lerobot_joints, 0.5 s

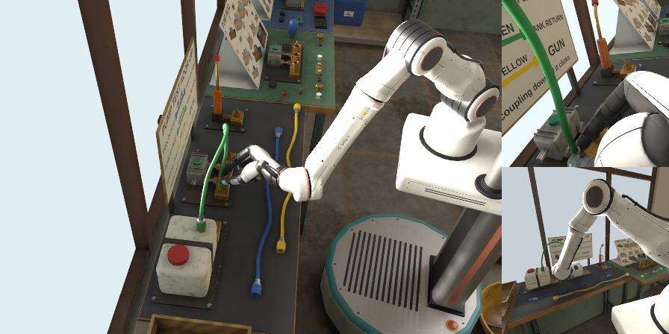R joints -46 45 104 112 -69 44, 668 298 84, 75 18 -64, 28 -96 7, 0, tips 23 51 176, 23 81 178, 9 63 92, -14 60 82, -31 58 75. Torso joints 573. Camera 353 1202 1115, 18 -67 -72, -95 -30 4
{"j1.pos": -45.7, "j2.pos": 45.4, "j3.pos": 104.0, "j4.pos": 111.9, "j5.pos": -69.1, "j6.pos": 44.2, "grip.pos": 0, "thumb_x.pos": 22.6, "thumb_y.pos": 50.9, "thumb_z.pos": 176.1, "index_x.pos": 22.5, "index_y.pos": 81.4, "index_z.pos": 178.3, "middle_x.pos": 9.3, "middle_y.pos": 63.0, "middle_z.pos": 92.2, "ring_x.pos": -14.2, "ring_y.pos": 59.5, "ring_z.pos": 82.4, "little_x.pos": -30.8, "little_y.pos": 58.4, "little_z.pos": 74.9, "t1.pos": 573.2}

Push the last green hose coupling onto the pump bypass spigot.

{"j1.pos": -45.8, "j2.pos": 45.3, "j3.pos": 103.8, "j4.pos": 112.1, "j5.pos": -69.2, "j6.pos": 44.2, "grip.pos": 2, "thumb_x.pos": 22.6, "thumb_y.pos": 49.5, "thumb_z.pos": 176.2, "index_x.pos": 22.4, "index_y.pos": 83.7, "index_z.pos": 178.6, "middle_x.pos": 9.4, "middle_y.pos": 62.9, "middle_z.pos": 92.3, "ring_x.pos": -14.1, "ring_y.pos": 59.2, "ring_z.pos": 82.3, "little_x.pos": -30.6, "little_y.pos": 58.1, "little_z.pos": 74.6, "t1.pos": 573.1}
